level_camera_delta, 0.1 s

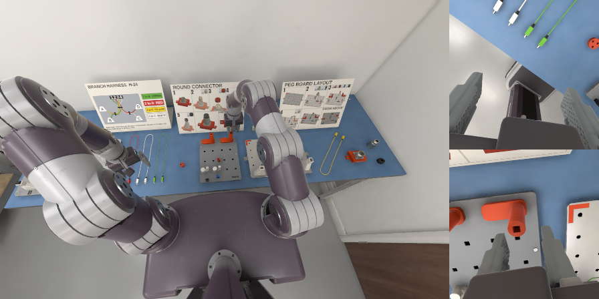R 48 755 548, 1 100 0, 99 -1 15, 40. L -375 645 264, 0 100 0, 85 0 53, 94. Base. Camera 871, 0 87 49, 100 0 0

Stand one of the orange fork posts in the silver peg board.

R489510503501507502500 L500500500 B500500500
